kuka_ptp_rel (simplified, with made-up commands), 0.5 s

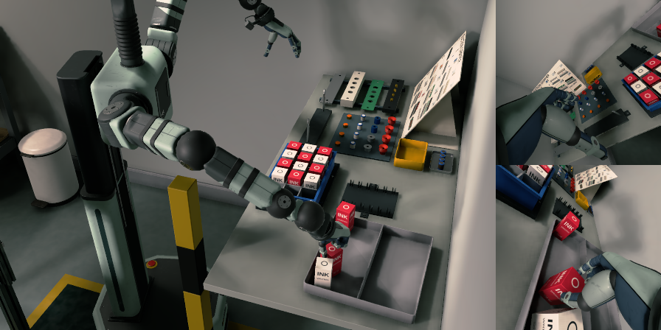R joints 108 39 19 53 -9 -43 -70, 625 -379 83, 0 1 -100, 74 67 0, 21, tips 13 16 104, 13 63 105, 6 36 56, -9 34 51. L joints 170 36 34 117 52 -19 -19, 469 226 345, 0 0 -100, -100 0 0, 81, tips 13 10 103, 18 -89 104, 3 -89 105, -11 -90 102. Torso joints 761. Base. Camera 543 -1395 1076, -10 81 -58, 99 10 -3

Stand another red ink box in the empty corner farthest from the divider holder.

R: PTP_REL {A1 7.77, A2 -0.19, A3 -2.85, A4 3.32, A5 2.05, A6 -2.24, A7 1.10}
R: GRIP(7.5)
R: SET_thumb({thumb_x -1.0, thumb_y -2.7, thumb_z 0.6})
R: SET_index({index_x -0.5, index_y 2.2, index_z 0.8})
R: SET_middle({middle_x 0.0, middle_y 1.1, middle_z -2.3})
R: SET_ring({ring_x 0.0, ring_y 1.0, ring_z -1.2})
L: PTP_REL {A1 0.13, A2 0.10, A3 -0.02, A4 0.13, A5 0.04, A6 0.01, A7 0.01}
